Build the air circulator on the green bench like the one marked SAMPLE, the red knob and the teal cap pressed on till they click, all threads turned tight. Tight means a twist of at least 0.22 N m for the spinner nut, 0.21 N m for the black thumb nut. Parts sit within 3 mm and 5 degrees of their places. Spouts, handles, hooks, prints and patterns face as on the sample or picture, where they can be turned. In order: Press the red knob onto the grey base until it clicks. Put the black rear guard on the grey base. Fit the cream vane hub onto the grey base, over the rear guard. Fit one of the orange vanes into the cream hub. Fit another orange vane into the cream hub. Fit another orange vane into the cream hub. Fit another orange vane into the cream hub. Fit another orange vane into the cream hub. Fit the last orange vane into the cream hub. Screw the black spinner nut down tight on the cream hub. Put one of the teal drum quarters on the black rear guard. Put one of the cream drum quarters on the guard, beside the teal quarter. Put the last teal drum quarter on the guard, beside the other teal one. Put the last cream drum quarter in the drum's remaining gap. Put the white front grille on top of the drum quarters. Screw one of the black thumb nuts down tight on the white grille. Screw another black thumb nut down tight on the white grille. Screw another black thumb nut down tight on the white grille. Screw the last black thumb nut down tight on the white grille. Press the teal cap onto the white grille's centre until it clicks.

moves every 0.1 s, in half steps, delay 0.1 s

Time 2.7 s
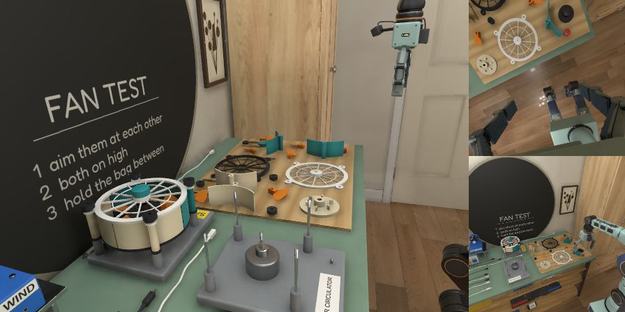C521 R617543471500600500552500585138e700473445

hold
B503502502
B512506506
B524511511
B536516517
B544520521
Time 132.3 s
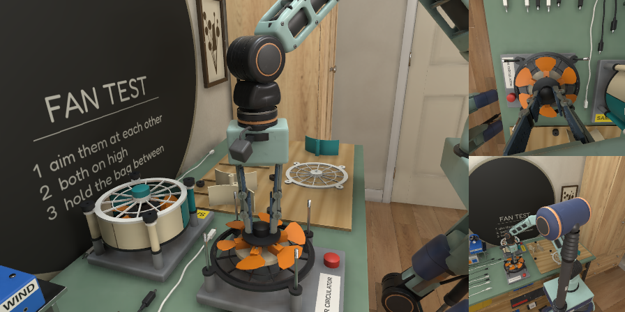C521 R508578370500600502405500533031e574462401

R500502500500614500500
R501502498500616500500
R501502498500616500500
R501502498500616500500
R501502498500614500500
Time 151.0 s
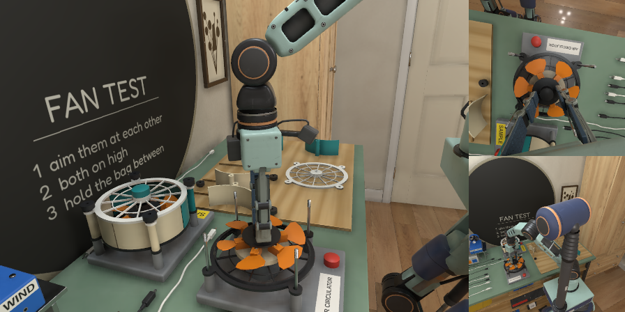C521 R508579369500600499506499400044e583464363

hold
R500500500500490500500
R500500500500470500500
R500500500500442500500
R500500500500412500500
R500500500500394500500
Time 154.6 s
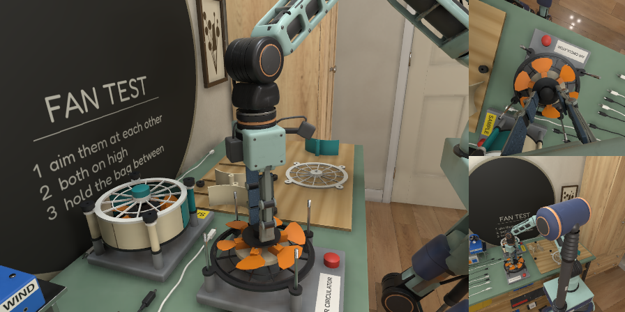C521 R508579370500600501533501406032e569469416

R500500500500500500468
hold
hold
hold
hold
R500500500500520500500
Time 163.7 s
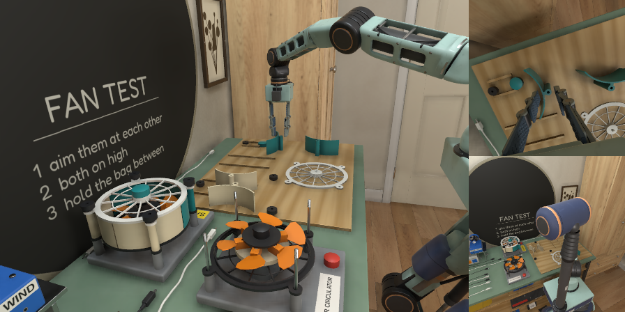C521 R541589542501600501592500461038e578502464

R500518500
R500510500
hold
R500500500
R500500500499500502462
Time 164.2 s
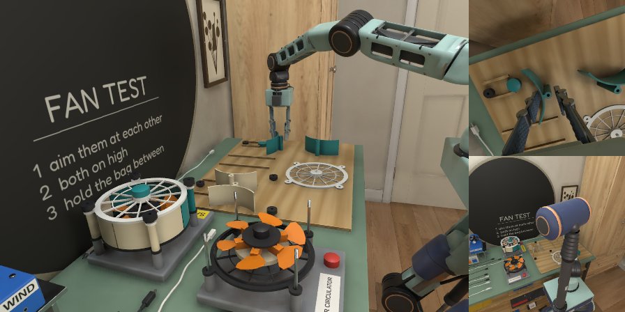C521 R541592542501600501592500461037e577503464

hold
hold
hold
hold
hold
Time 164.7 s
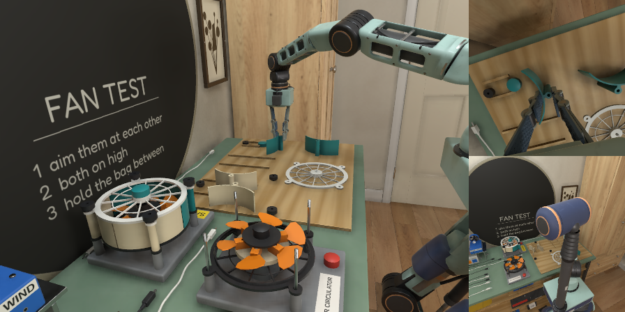C521 R541592542500600500592500461023e578503464

hold
hold
R500484500
R500468500
R499456490
R498454473500496500500
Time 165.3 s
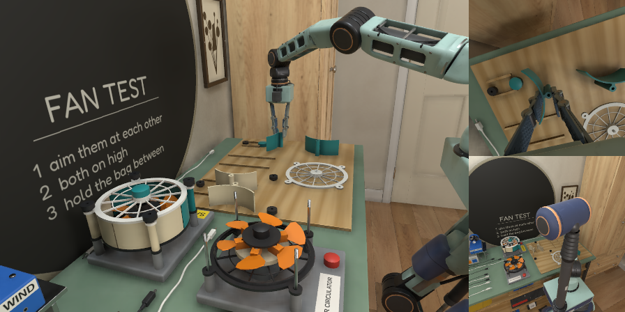C521 R541586541500600500592500461023e578499463

R495452443501490498500
R495454415499486497500
R494456401499486497500
R495460396498486499500
R495466396498484499500e504430420
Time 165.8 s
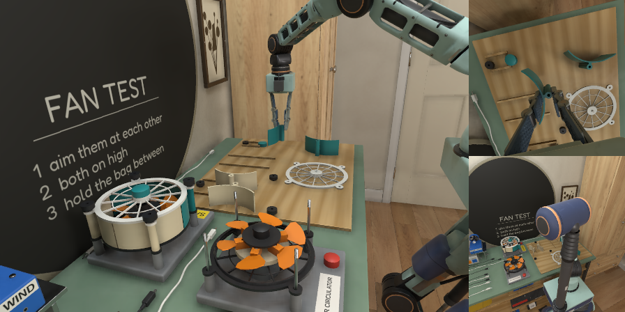C521 R540574519500600501596500472023e577476444

R494468394498484499500
R496470395498484499500
R496472395498484499500
R494472394498484499500
R492474393499484497500
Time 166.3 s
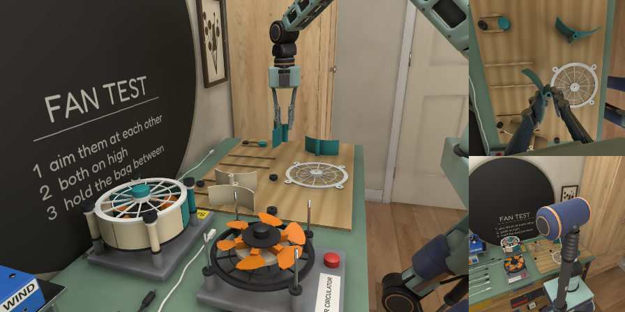C521 R538566490500600501599501487023e583459424

R493474391498484499500
R495476392498484499500
R495476392498484499500
R494478394498484499500
R494478394498484499500
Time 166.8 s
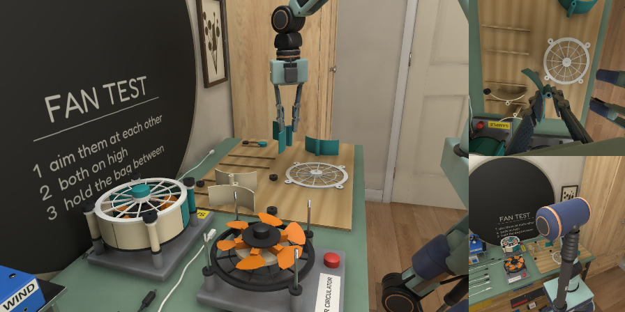C521 R536560459500600501600500503023e594449408

R493480391498484499500
R494480389498484499500
R494482389498484499500
R494482394498484499500
R493484391498484499500
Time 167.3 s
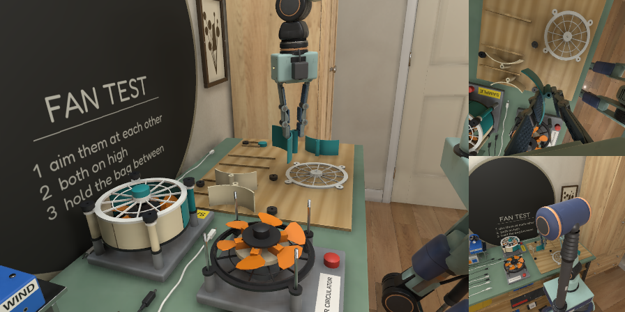C521 R534555429500600501598500519023e605444400

R495486392498484499500
R494488389497484501500
R493490391497484501500
R493492391498484499500
R494496389498484499500
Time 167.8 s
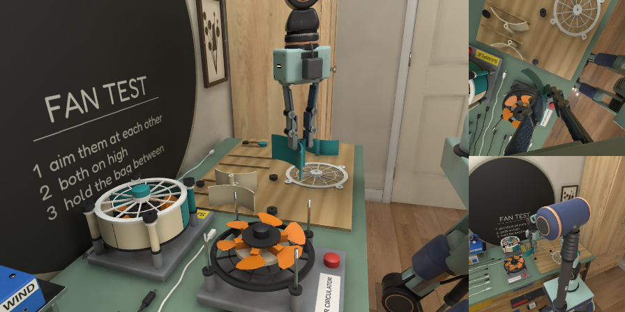C521 R533552399501600500594499533023e610442395

R496502395497484501500
R497512419497488501500
R499522448498492499500
R498524473
R498518492
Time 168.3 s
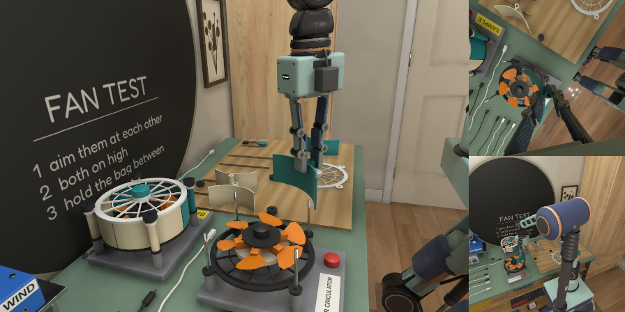C521 R532556380501600500590499543023e607444390

R501512503
R501508503499500502500
hold
hold
hold
hold
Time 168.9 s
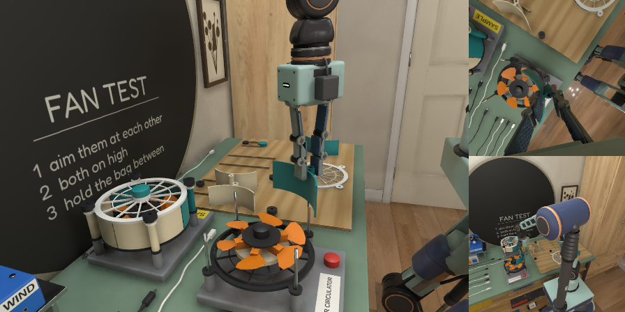C521 R532557380501600499590500543023e606444390

hold
R500504500
R500510500502500501500
R500512500
R500512500
R500510500
R500508500
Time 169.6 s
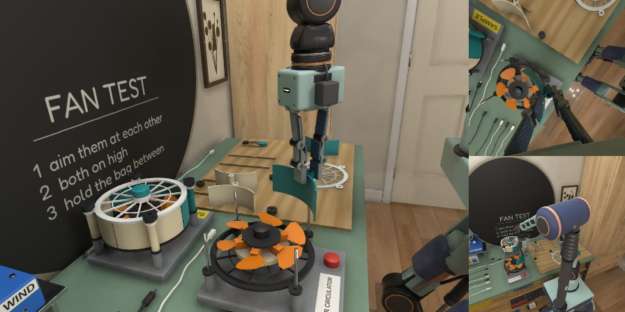C521 R532560380500600500590500543023e605444389

hold
hold
hold
R500514500
R500530500
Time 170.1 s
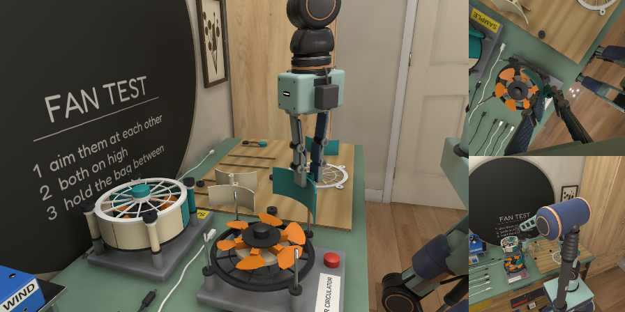C521 R532562380500600500590500543023e604445389

R500546500
R500554500498500499500
R500554500
R500548500500500500500
R500534500
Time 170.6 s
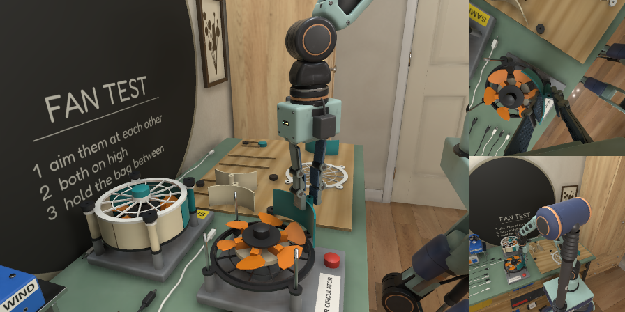C521 R532576380501600500590499543023e596448387

R500520500
R502512501
R500506500
R500502500
hold
hold
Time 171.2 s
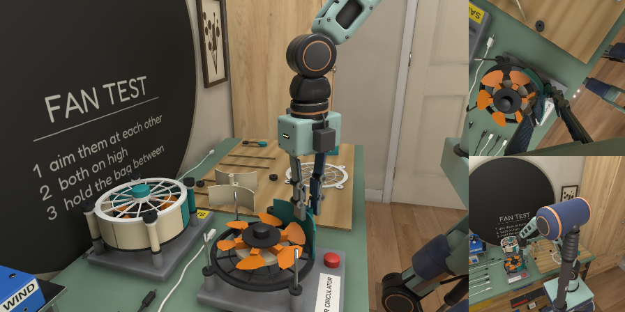C521 R532579380501600500591499543023e594449386

R500502500500500500511
hold
hold
hold
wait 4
R500490500
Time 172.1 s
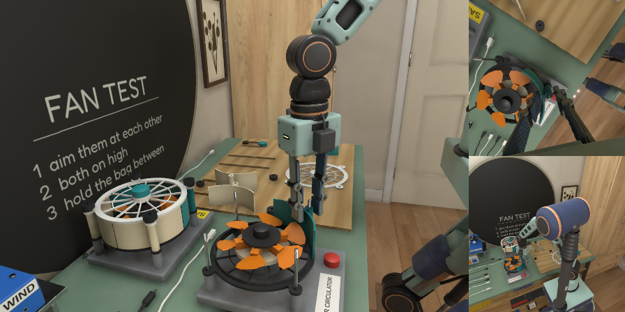C521 R532579380501600500591499543034e594449386

R500476500
R500460500500500500504
R500446500
R491448511500496500500
R480464530500488500500
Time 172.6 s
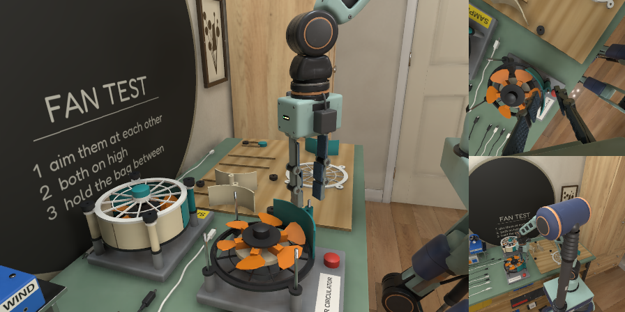C521 R531568381501600500590500544038e600446388

R464482556500480500500
R453496579500472500500
R444506593500466500500e452520518
R440514595500464500500e445526521
R442518593500466500500
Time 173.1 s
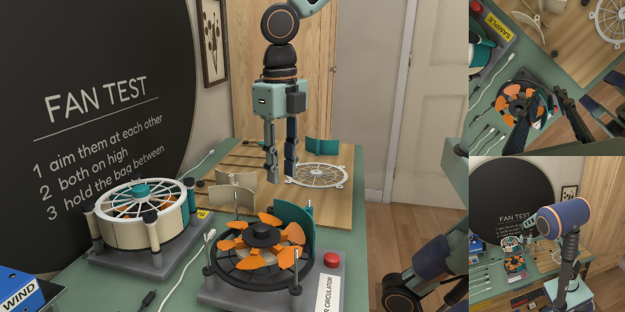C521 R518567402501600500575500566038e591450394

R443522594502466501500
R445524591501466503500
R445528591501464503500
R445532591502466501500
R446536586502468501500
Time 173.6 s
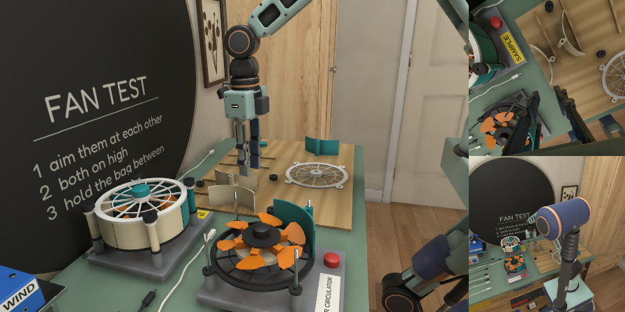C521 R503574428501600500550499587038e575461405

R454540573499472502500
R469542551499480502500
R483536527501490503500
R492526509
R500516500
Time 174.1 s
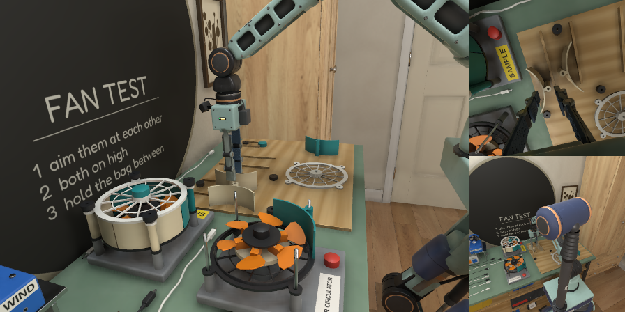C521 R496584440500600500536500593038e567471414

R501510498
hold
hold
hold
R500514500
R500528500
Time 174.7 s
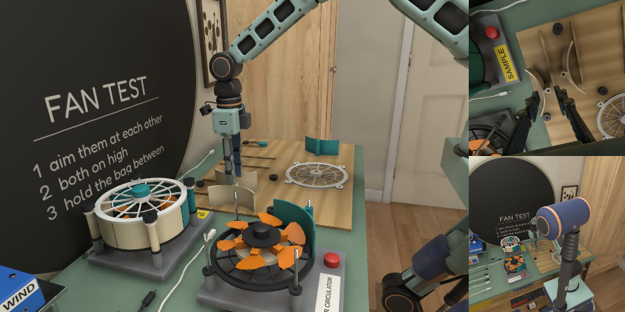C521 R496586440500600500536500593038e566472414

R501532498
R500526500
R500518500
R500510500
hold
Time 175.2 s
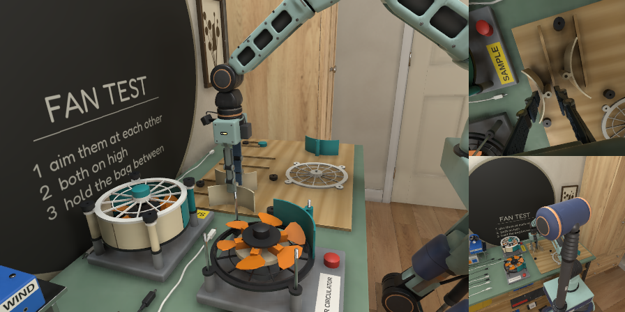C521 R496592440500600500536500593038e564474414

hold
R500500500500500500462
hold
hold
hold
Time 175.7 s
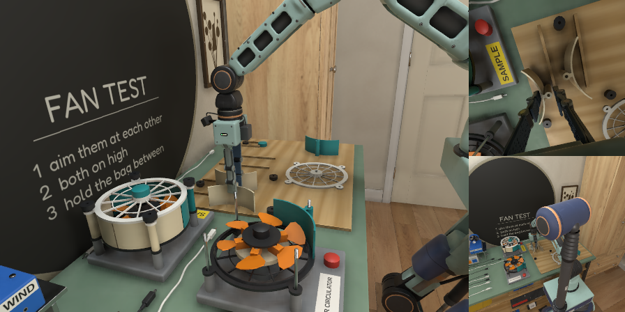C521 R496592440500600500536500593024e564474414

hold
hold
hold
hold
R500486500
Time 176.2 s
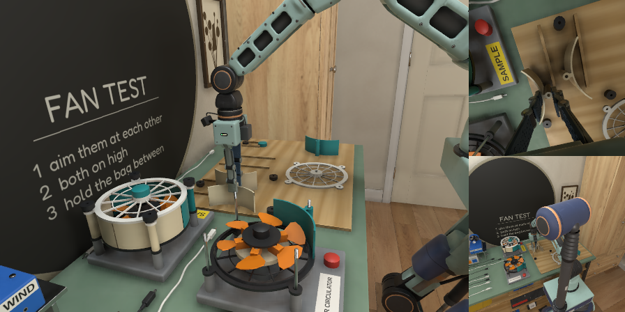C521 R496592440500600500536500593023e564474414

R500468500
R498440499
R498418499
R501414491500496500500
R502422478501488498500
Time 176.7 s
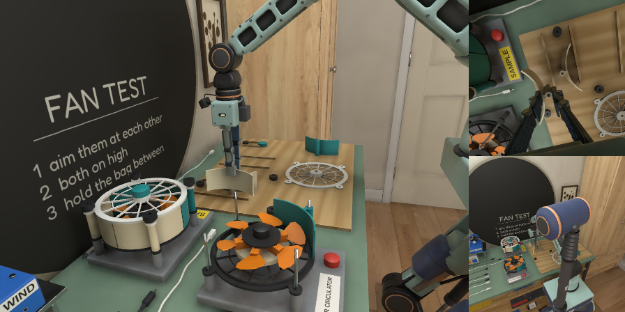C521 R496576439500600500535500594023e570467413

R501428452501476498500
R503432429500466500500
R505442414500458500500
R505450407499454497500
R502460403499452497500
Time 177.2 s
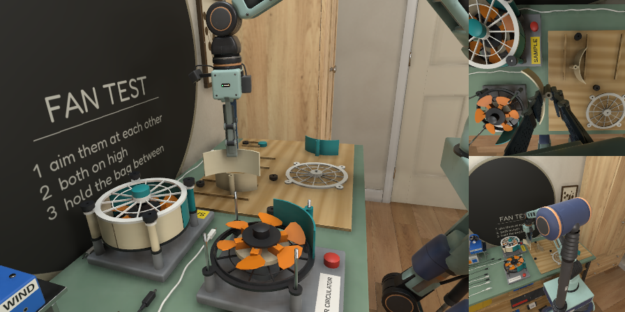C521 R496558419500600501501499600023e577459405

R502466403498452499500
R504474404498454499500
R504484409500456500500
R504504432500466500500
R502518457498480499500
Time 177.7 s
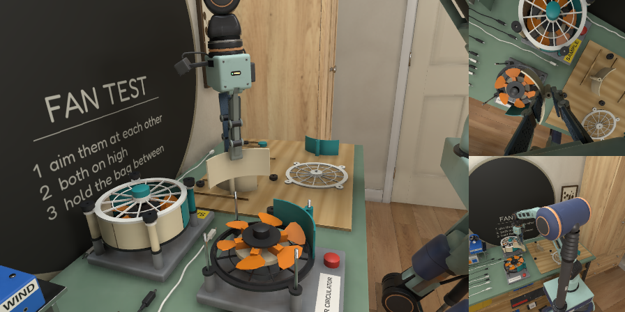C521 R497553395500600501461499592023e580457399

R500522481498492499500
R500518496
R500510500
R499506502499500502500
hold
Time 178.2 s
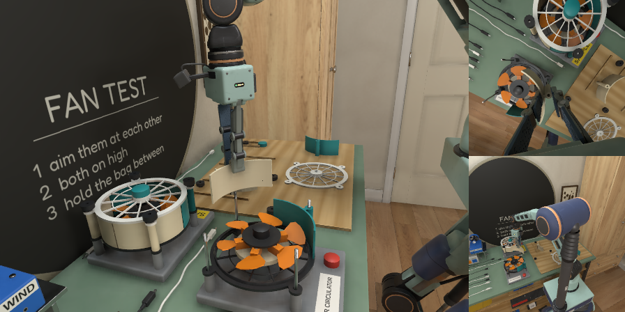C521 R497557393500600501457500590023e579458398

hold
hold
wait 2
R502504501
R502510501499500502500
R502512501
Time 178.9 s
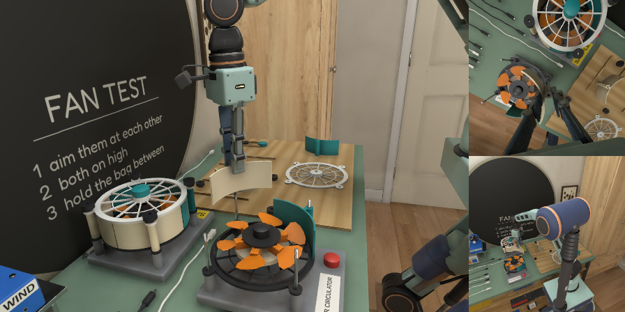C521 R497558393500600500457500590023e579458399

R500510500
R500510500
R500508500
hold
hold
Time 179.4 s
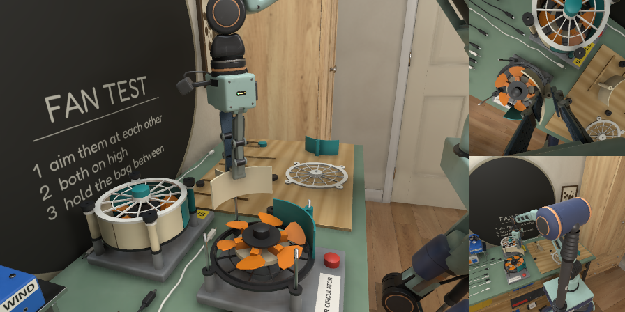C521 R497561393499600500457500590023e578458399

hold
R500514500
R498532499501500498500
R498548499
R500554500
R500552500
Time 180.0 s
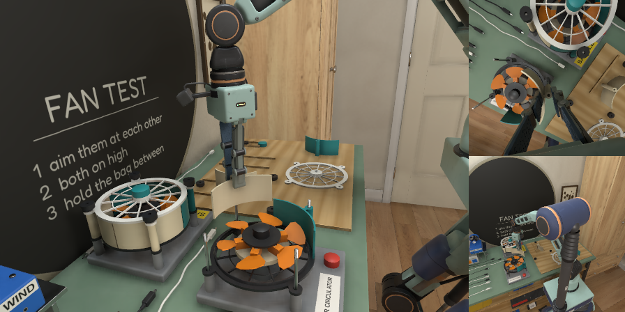C521 R497568393500600501457500590023e575461398

R500548500
R500536500
R502522501
R500510500
R500506500
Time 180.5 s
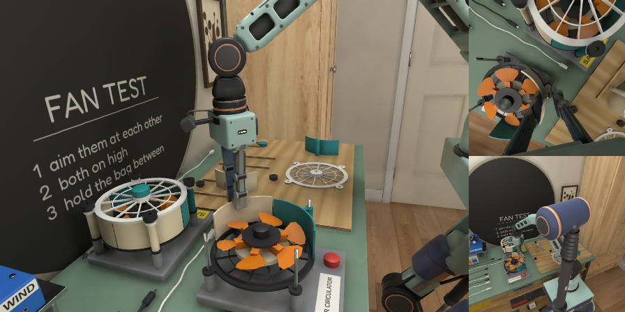C521 R497578393500600501457500590023e572464398

hold
hold
R500502500500500500511
hold
hold
hold
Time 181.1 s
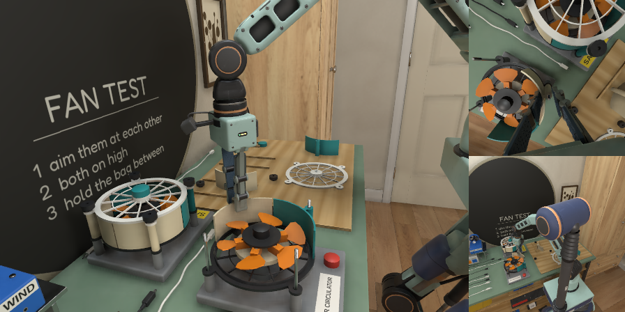C521 R497579393500600501457499590034e572464398

R500492500
R500478500
R500460500500500500504
R500446500
R507444511500502500500
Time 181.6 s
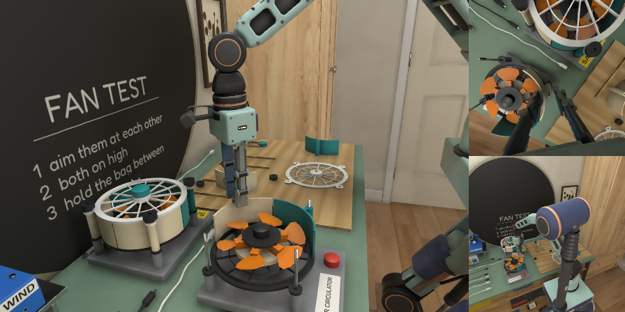C521 R497571393500600501457499590038e575461399

R516456531500508500500
R531470556500514500500
R545480576498518499500
R551488589498520499500
R554494593501522498500
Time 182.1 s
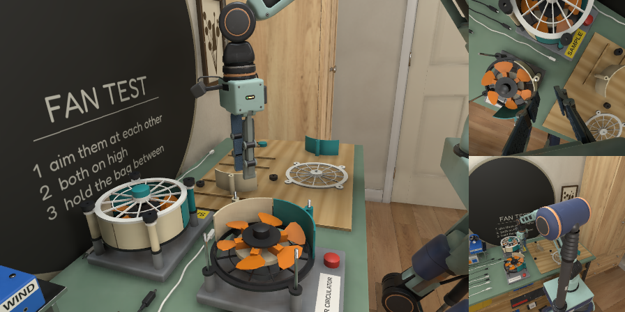C521 R507563409500600500470500595038e585454404

R553498590501522498500
R553498590501522498500
R554500593501522498500
R555504594501522498500
R555506594500522500500
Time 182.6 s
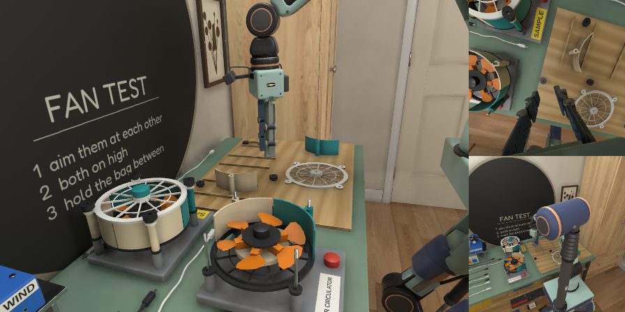C521 R521563432500600500489500599038e593449411

R554506593500522500500
R554506593501522498500
R552508592503522499500
R554510593503522499500e505502519
R555510591500522500500
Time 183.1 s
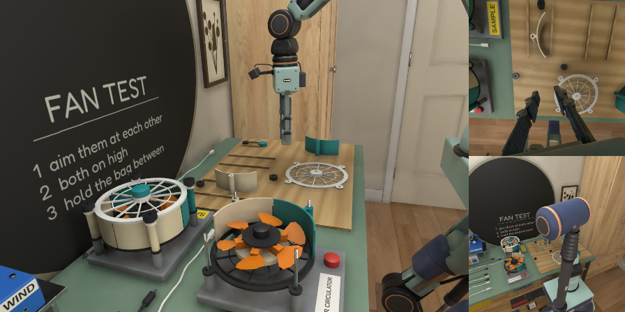C521 R536565458500600500510500599038e597449417

R553512590500522500500
R554514593501522498500
R553514590501522498500
R553514590503522499500
R555518591502522501500
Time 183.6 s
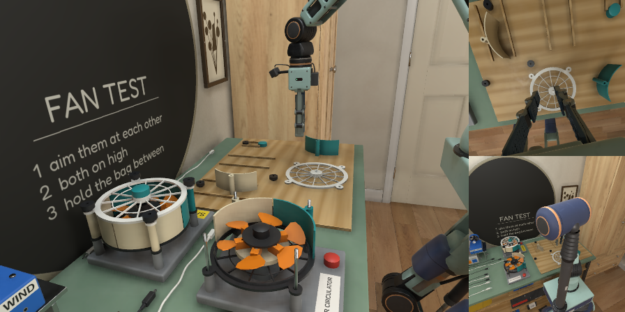C521 R551568483501600500531500595038e597452427

R553518590500522500500
R553520590501522498500
R552524588503520499500
R552528588502520501500
R552532588502520501500
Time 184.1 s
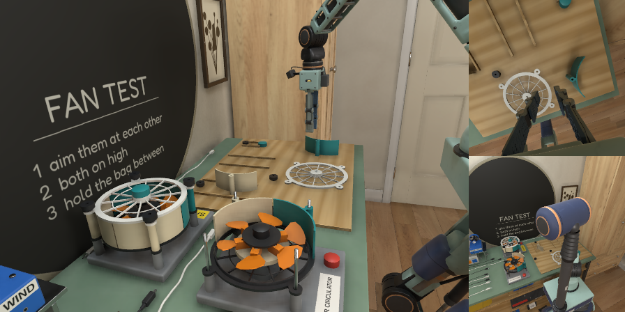C521 R567575510500600500552500586038e596459442

R541536571502518501500
R527538544500512500500
R513532522
R505524508503502499500
R500514500
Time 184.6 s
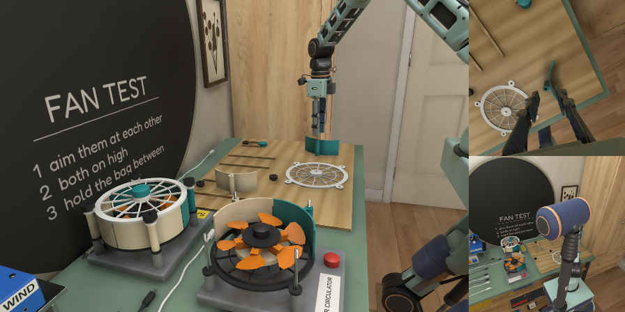C521 R574583521500600499559500580038e596466452

R499508497
R500506500
hold
R500500500
hold
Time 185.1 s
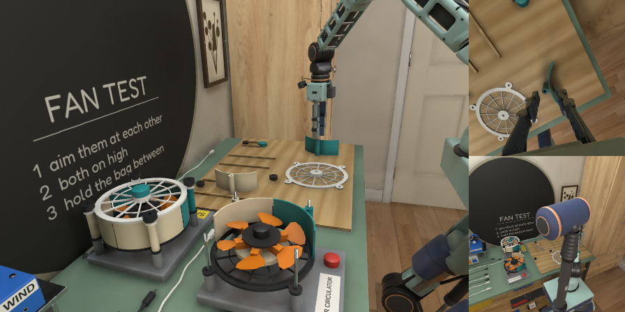C521 R574585521500600500560499580038e595467452

hold
R500514500
R500528500
R500532500
R500526500
R500516500
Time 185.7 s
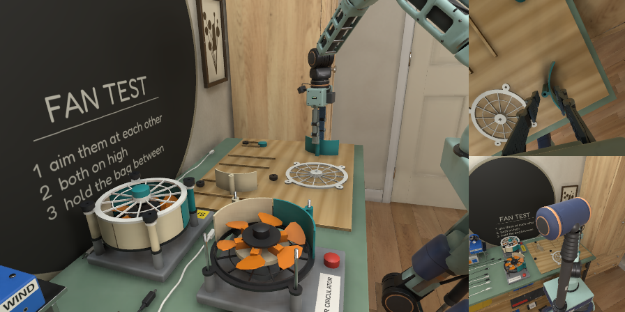C521 R574591521501600500560499580038e594469454

R498508499
hold
hold
R499500502499500502462
hold
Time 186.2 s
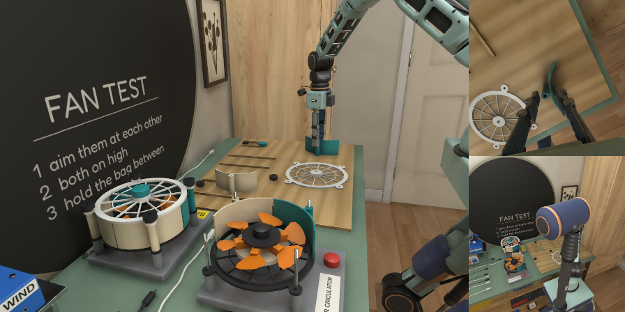C521 R574592521500600500560500580038e594470454

R502500501500500500500
hold
hold
hold
hold
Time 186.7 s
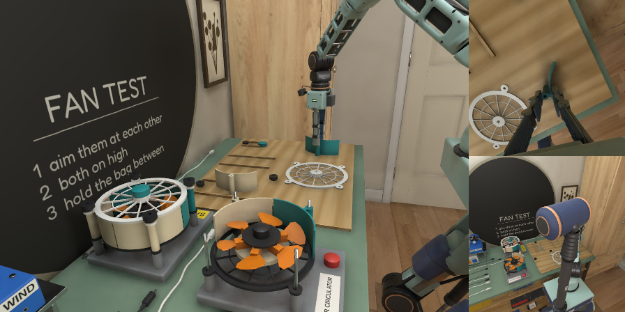C521 R574592521500600500560500580023e594470454

hold
R499488497
R496474491500498500500
R489460468500494500500
R482456440500490500500
R475456417500486500500
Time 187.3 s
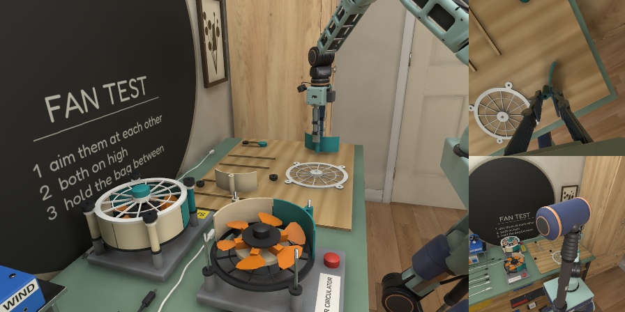C521 R572585514500600501556500583023e596463447

R472460406498484499500
R470464403498482499500
R468466399498482499500
R469468397498482499500
R469470400498482499500
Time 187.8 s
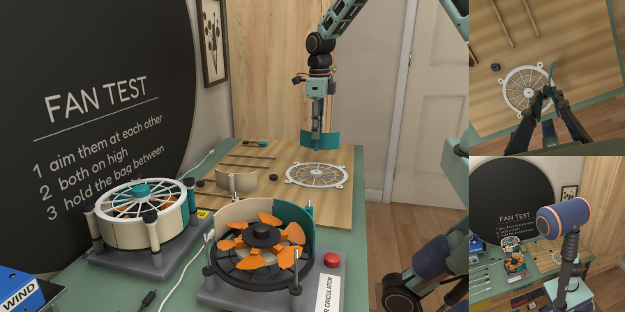C521 R564576490500600501544499590023e600451429

R468472399498482499500
R467472396498482499500
R469474397498482499500
R470474398498482499500
R469476397498482499500
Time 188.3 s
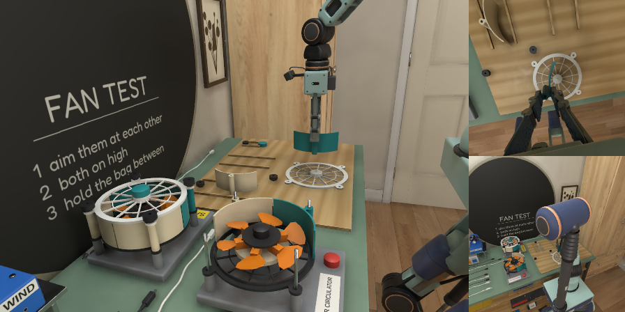C521 R554567459500600501526499597023e607444414

R467476396498482499500
R469478397497482501500
R469478397497482501500
R469478397497482501500
R467480396500482500500
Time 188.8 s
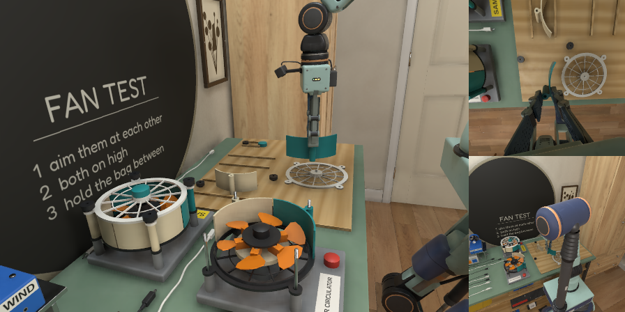C521 R546562433500600500510500599023e613442406

R468480394500482500500
R470480395497482501500
R469482397497482501500
R469482397497482501500
R467484396498482499500
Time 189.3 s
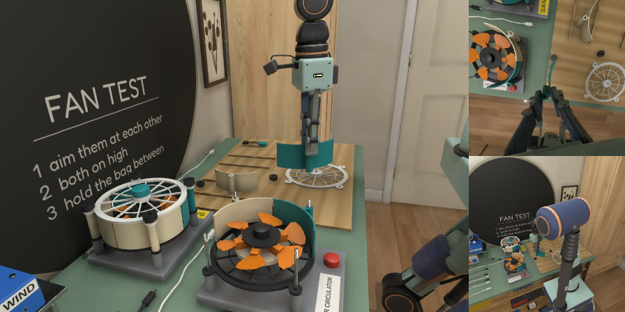C521 R536556401500600500491500600023e611442400

R467484396498482499500
R468486394499482502500
R470488395499482502500
R470490395497482501500
R467492396497482501500
